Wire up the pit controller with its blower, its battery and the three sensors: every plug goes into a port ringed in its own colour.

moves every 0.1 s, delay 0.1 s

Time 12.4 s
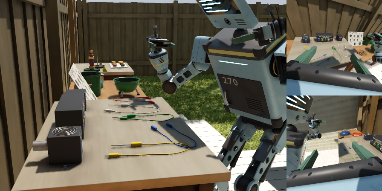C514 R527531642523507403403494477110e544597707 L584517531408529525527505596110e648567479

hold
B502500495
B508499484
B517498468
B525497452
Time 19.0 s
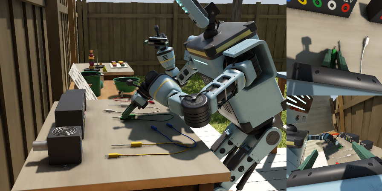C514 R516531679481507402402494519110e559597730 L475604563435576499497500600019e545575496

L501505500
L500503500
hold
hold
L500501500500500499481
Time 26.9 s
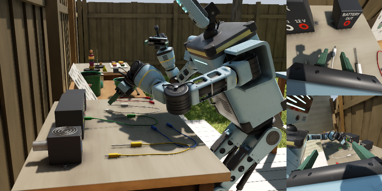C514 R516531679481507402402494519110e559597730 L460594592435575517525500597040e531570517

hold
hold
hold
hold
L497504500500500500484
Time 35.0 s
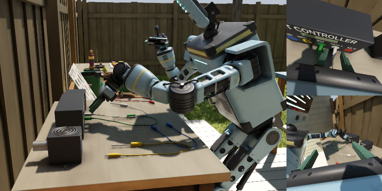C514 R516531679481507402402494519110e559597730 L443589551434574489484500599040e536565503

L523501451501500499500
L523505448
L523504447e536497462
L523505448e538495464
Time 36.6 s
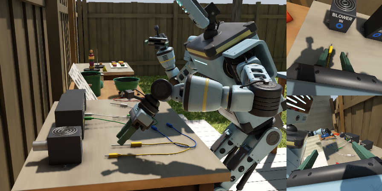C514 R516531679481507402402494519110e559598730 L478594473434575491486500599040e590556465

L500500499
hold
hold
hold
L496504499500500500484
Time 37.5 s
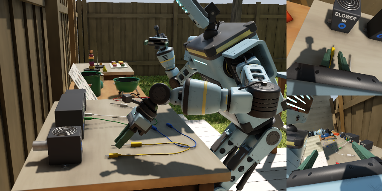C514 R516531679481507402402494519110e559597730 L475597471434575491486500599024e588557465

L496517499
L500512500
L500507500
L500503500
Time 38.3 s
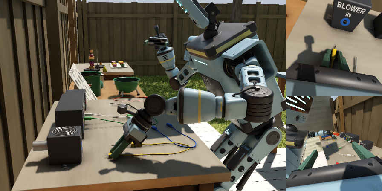C514 R516531679481507402402494519110e559597730 L472605470434575491486499599017e585561467

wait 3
L500498499
L500491500
L498479504
L496470510
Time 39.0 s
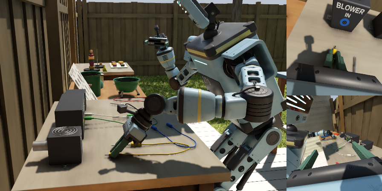C514 R516531679481507402402494519110e559598730 L472604470435575491487500599012e585560467

L491469521500499500500
L487474532
L484485542
L482494547e470505512
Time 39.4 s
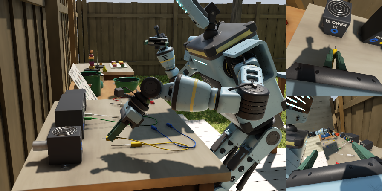C514 R516531679481507402402494519110e559597730 L468591481435575491486500599012e577560469

L481498549e469505514
L481499549500499500500e467506517
L481499549e465507520
L481499549e467506521
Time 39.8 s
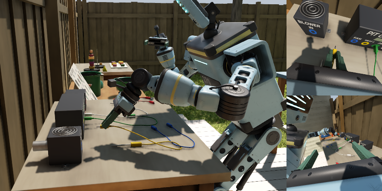C514 R516531679481507402402494519110e559597730 L461590499435575490485500599012e567561474

L481499549
L481502546500499501500
L483510537
L485516527
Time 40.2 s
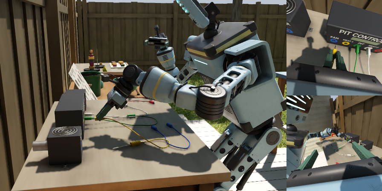C514 R516531679481507402402494519110e559597730 L452590522435575490484500599012e550565487

L489517515
L493513507
hold
L500502501
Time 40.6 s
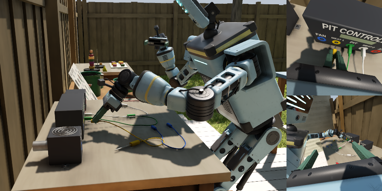C514 R516531679481507402402494519110e559597730 L448597528435575490484500599012e547568490

L500500500
hold
hold
hold
L497500499
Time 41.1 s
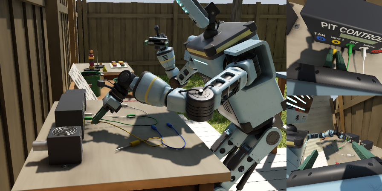C514 R516531679481507402402494519110e559597730 L448597528435575490484500599012e547568490

L495500499
L494500499
L494500498
L494500498
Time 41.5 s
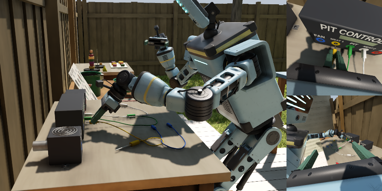C514 R516531679481507402402494519110e559597730 L446597528435575490484500599012e546568491

L494500499
L494500499
L493500499
hold
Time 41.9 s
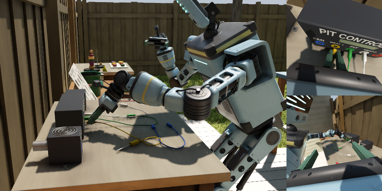C514 R516531679481507402402494519110e559597730 L444597527435575490484500599012e544567493

L497500499
L498500499500500500500
hold
hold
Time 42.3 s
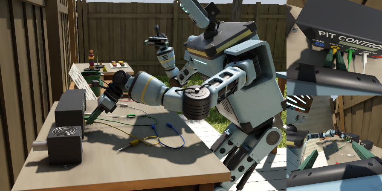C514 R516531679481507402402494519110e559597730 L443597527435575490484500599012e544567493

L495500499
L492500499
L491500498
L489500498
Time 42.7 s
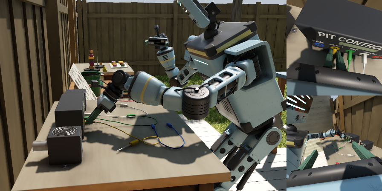C514 R516531679481507402402494519110e559597730 L442597527436576490484500599012e543567494

L488500498
L490500498
L489500498
hold
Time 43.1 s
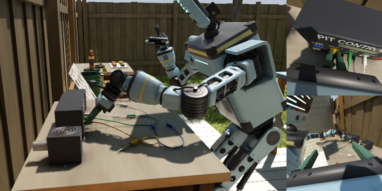C514 R517531679481507402402493519110e559597730 L441597527436577490484500599012e542567495

hold
L494500498
L498500499
L501500500
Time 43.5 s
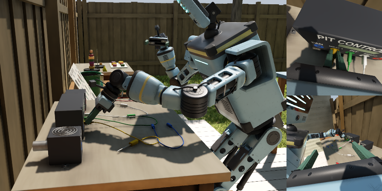C514 R516531679481507402402494519110e559597730 L441597527436576490484500599012e543567495

L502500500
hold
hold
L502499501500500500528
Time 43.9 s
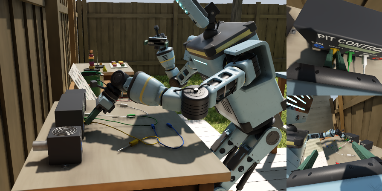C514 R516531679481507402402494519110e559597730 L441597527435575490484500599012e543567494

hold
hold
hold
hold
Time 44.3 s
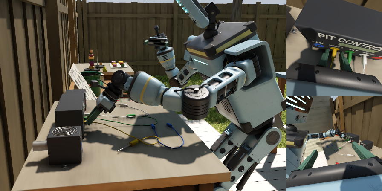C514 R516531679481507402402494519110e559597730 L442596527435575490484500599040e544567494

hold
hold
L503495500
L507489501
L514479502500502500500
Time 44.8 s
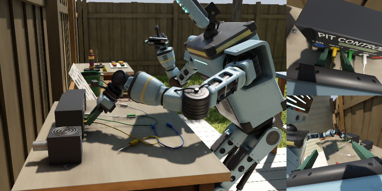C514 R516531679481507402402494519110e559597730 L442596527435575490484500599040e544567493

L520474503500505500500e509487485
L523482504500511499500
L524496504499517499500
L523503505500519499500
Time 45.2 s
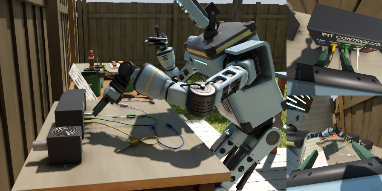C514 R516531679481507402402494519110e559598730 L450587528434575495493500600040e548563487

L523504505500520499500
L524503505500520499500
L524503504500520499500
L524503504500520499500
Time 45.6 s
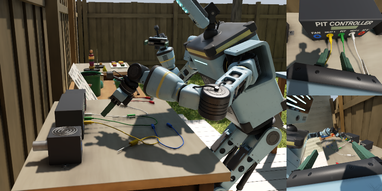C514 R516531679481507402402494519110e559597730 L462588530437576516525501597040e560563478

L525504504500520499500
L525503504500520500500
L525503504500520500500
L525504504500520499500
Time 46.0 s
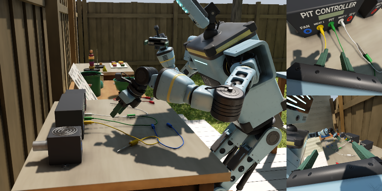C514 R516531679481507402402494519110e559597730 L471590532443576531549501587040e566563474

L525503504500520499500
L526503503500520499500
L526503503499520499500
L526504503499520499500
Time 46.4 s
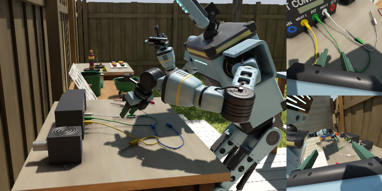C514 R516531679481507402402494519110e559597730 L482591533455577546572501569040e573562471

L526504503500520499500
L526503503500520499500e509496496
L526503503500520499500
L526503502500520499500
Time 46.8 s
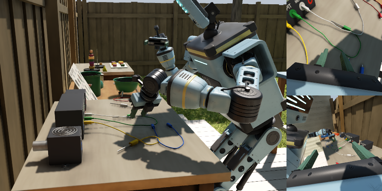C514 R516531679481507402402494519110e559597730 L493592535471577556589501545040e577561469

L526504502500519499500
L523503502500518500500
L520502501500515500500
L515501500499511499500
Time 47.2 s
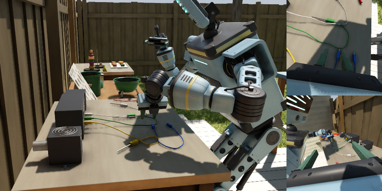C514 R516531679481507402402494519110e559597730 L504594536488578562598500518040e580561468

L509501501499507499500
L504501501
hold
hold
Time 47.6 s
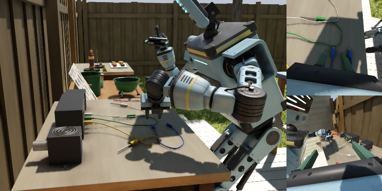C514 R516531679481507402402494519110e559597730 L509594536496578562600500507040e580561468

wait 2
L499504502500499500484
L499509504500497500500
L500517506500495500500
L500521507500495500500
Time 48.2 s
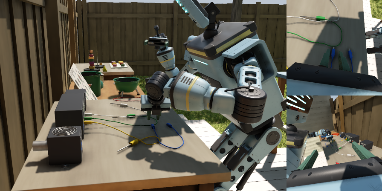C514 R516531679481507402402494519110e559597730 L508596537495578562600500509024e580562468

L499519504500497500500
L500515502
L500510500
L500506500
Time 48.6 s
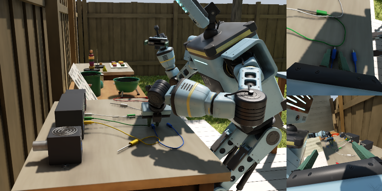C514 R516531679481507402402494519110e559597730 L508605538492578562599500514024e581565469

L500503500
hold
hold
L500502500500500500476
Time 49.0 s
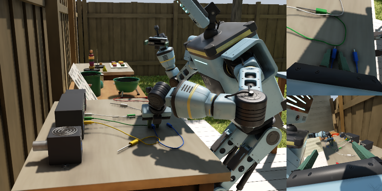C514 R516531679481507402402494519110e559597730 L508605538491578562599500514024e581565469

hold
hold
hold
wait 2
L499497500
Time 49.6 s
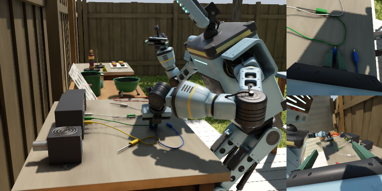C514 R516531679481507402402494519110e559597730 L508605538491578562599500514012e581565469

L497490500
L494477499500499500500
L492469497500498500500
L486470495500493500500
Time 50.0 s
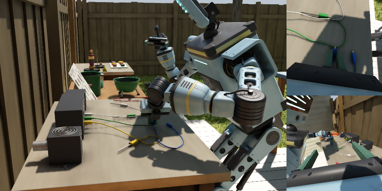C514 R516531679481507402402494519110e559597730 L507599538491578562599500515012e580564469

L480477494500487500500
L477487493500483500500e497492499
L477495492500481500500
L478499492500481500500
